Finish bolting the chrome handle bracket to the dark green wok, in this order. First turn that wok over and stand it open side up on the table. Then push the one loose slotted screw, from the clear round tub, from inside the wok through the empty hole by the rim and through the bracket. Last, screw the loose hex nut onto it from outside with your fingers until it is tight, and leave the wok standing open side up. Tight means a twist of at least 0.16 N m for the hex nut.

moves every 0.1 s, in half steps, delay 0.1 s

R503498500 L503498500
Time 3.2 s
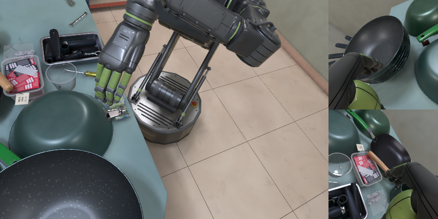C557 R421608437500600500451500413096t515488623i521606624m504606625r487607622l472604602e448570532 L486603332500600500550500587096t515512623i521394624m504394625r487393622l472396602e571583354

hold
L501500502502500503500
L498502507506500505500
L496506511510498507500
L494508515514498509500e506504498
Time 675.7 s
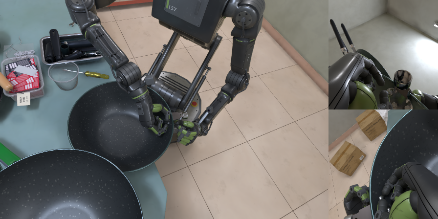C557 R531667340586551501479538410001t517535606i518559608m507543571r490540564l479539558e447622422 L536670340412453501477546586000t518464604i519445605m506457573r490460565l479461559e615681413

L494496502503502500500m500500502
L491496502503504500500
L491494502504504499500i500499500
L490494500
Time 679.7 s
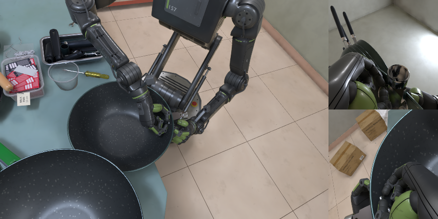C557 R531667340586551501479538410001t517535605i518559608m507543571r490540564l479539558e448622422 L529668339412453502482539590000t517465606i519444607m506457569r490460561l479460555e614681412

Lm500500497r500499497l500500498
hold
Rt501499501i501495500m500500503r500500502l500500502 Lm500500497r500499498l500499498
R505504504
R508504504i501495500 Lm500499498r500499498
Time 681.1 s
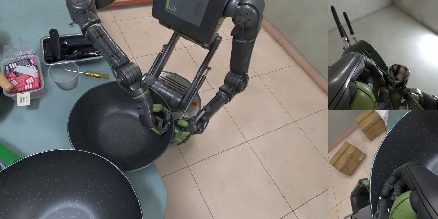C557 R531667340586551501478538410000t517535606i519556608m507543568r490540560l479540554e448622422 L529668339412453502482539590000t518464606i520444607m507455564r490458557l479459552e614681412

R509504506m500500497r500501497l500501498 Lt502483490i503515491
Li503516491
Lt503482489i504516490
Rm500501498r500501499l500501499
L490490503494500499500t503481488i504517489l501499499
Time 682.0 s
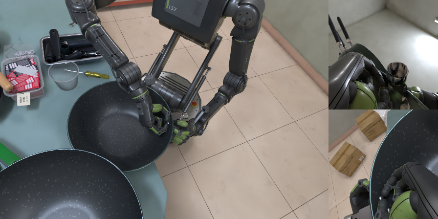C557 R531667340586551500478538410000t517535606i519556608m507545563r490542557l478542551e447622422 L529668339411455503479548585000t518465606i519444607m507455565r490458558l479458552e612681410

hold
L491490504497500500500
L491490504494498499500t503477485i505520486m500500499r500499499l500500499
L491490504484492499500
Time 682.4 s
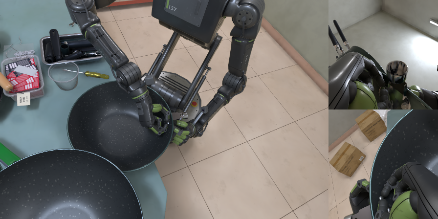C557 R531667340586551500478538410001t517535606i519556608m507545563r489542556l478542551e447622422 L529668339411455503478550584000t518464606i519444607m507455564r490458557l479458552e611681410

L490490503474486499500
L490490503482490499500
hold
hold
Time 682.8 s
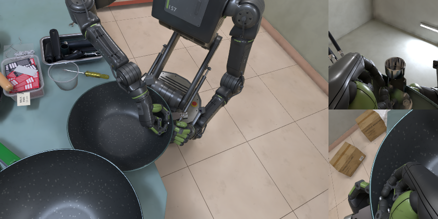C557 R531667340586551500478538410001t516535606i519556608m507545563r489542556l478542551e447622422 L529668339410456502473559576000t518464606i519444607m507455563r490457556l478458551e608681409

L491490504484492499500
L491490504473486500500
L490490503480490500500
hold
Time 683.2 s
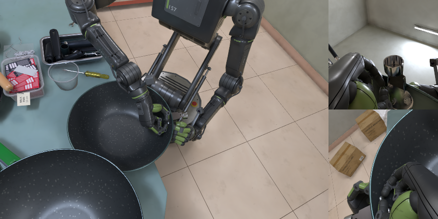C557 R531667340586551500478538410001t516535606i519556608m507545563r489542556l478542551e447622422 L529668339410456501469566568000t518464606i519444607m507455563r490457556l478458551e606682408

hold
L491490504484494499500
L491490504474488499500
L490490503483490500500
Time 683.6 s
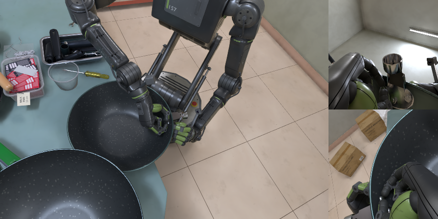C557 R531667340586551500478538410001t516535606i519556608m507545563r489542556l478542551e447622422 L529668339410457501467571562000t518464606i519444607m507455563r490457556l478458551e605682407

L490490503493496500500
hold
hold
L491488504486494498500
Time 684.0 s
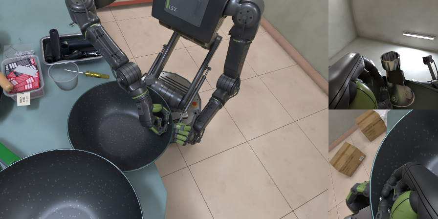C557 R531667340586551500478538410001t515535606i519556608m507545563r489542556l478542551e447622422 L529668339410457500464575556000t518464606i519444607m507455563r490457556l478458551e603681405

L491488504476488498500
L491488504482492499500
hold
hold
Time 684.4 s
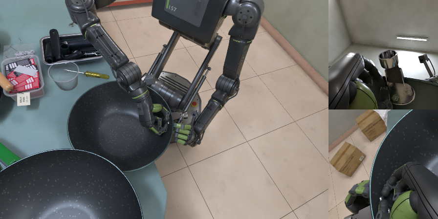C557 R531667340586551501478538410001t515535606i519556608m507545563r489542556l478542551e447622422 L529667339409458500463580546000t519464606i519444607m507455563r490457556l478458551e602681404

L490490503486492501500
L490488503476486501500
L490488503483490500500
Lt502477484i505521486r500500499
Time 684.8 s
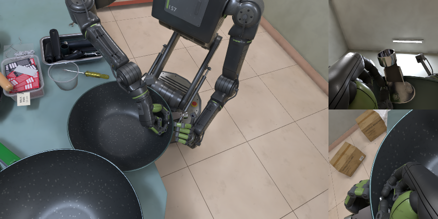C557 R531667340586551501478538410001t515535606i519556608m507545563r489542556l478542551e447622422 L529667339409458498460584537000t519464606i519444607m507455563r490457556l478458551e600681402

hold
L491490504
Rt504513494i503488493 Lt501482489i504517490
R508502504t502505498i501496498 L495492504t500493497i501506497
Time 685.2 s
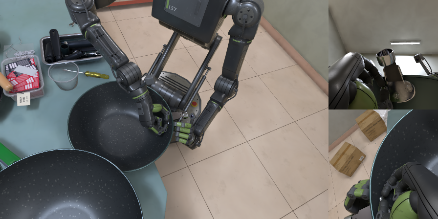C557 R531667340586551501478538410001t515535606i518556608m507545563r489542556l478542551e447622422 L529667339409458498460585534000t519465606i519444607m507455563r490457556l478458551e599681402

R505500504t500499500i500501500 L499494506t500501500i500499500
R504500502t500498500i500502500 L504496505t500503501i500497500
R501498502 L505498504
Lt500501500i499497500m500500501r500500501l500500501
